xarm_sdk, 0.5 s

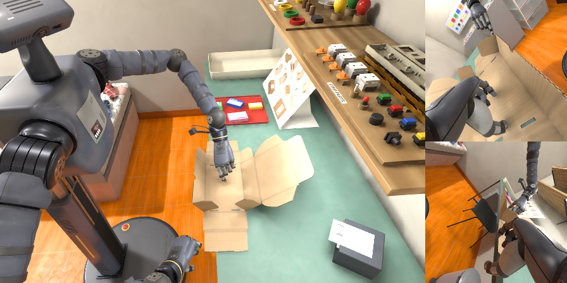R 371 -273 870, 37 22 -90, 5 97 25, 37, tips 15 11 124, 15 82 125, 6 43 75, -10 40 66, -21 39 59. L 501 49 867, 19 -1 -98, 6 100 0, 38, tips 13 -10 124, 14 -82 125, 6 -44 73, -10 -41 65, -22 -39 59. Base. Camera 449 -629 1664, 2 74 -68, 100 -6 -4
right.set_servo_cartesian([371.2, -273.4, 870.4, 164.3, 20.5, 171.4])
right.set_gripper_position(325)
right.move_thumb(14.7, 11.2, 124.2)
right.move_index(14.9, 82.4, 125.3)
right.move_middle(6.3, 43.4, 74.6)
right.move_ring(-9.7, 40.2, 66.0)
right.move_little(-21.5, 39.1, 59.4)
left.set_servo_cartesian([501.1, 48.7, 866.7, -179.8, 11.2, 176.7])
left.set_gripper_position(333)
left.move_thumb(12.8, -10.5, 123.7)
left.move_index(13.6, -82.4, 124.7)
left.move_middle(6.3, -43.7, 72.5)
left.move_ring(-9.7, -40.5, 65.2)
left.move_little(-21.7, -38.9, 58.9)
base.move(0.0, 0.0, 0.0)

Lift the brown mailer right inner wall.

right.set_servo_cartesian([398.2, -273.8, 825.0, 162.7, 30.7, 168.0])
right.set_gripper_position(327)
right.move_thumb(14.7, 11.1, 124.2)
right.move_index(14.9, 82.9, 125.3)
right.move_middle(6.3, 43.5, 74.7)
right.move_ring(-9.7, 40.2, 66.1)
right.move_little(-21.3, 39.1, 59.5)
left.set_servo_cartesian([498.4, 51.9, 850.5, -180.0, 10.0, 176.2])
left.set_gripper_position(316)
left.move_thumb(15.1, -12.7, 124.8)
left.move_index(15.4, -81.6, 125.2)
left.move_middle(6.3, -43.7, 72.7)
left.move_ring(-9.8, -40.6, 64.7)
left.move_little(-21.4, -39.0, 58.5)
base.move(-0.1, 0.0, 0.0)
